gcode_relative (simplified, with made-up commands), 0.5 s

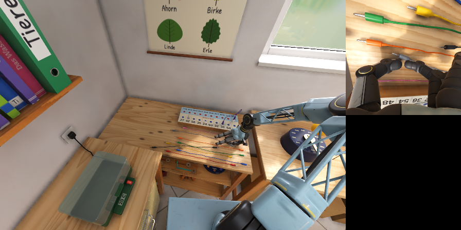R 635 -209 13, 0 17 -99, 1 99 17, 5, tips 0 -15 158, 30 125 157, 0 12 160, -30 123 159. Base. Camera 20 207 934, 70 4 -72, 5 -100 0

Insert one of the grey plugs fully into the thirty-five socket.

G91 G1 X-1.6 Y0.3 Z-0.5 A0.0 B0.0 C0.0 S5.4
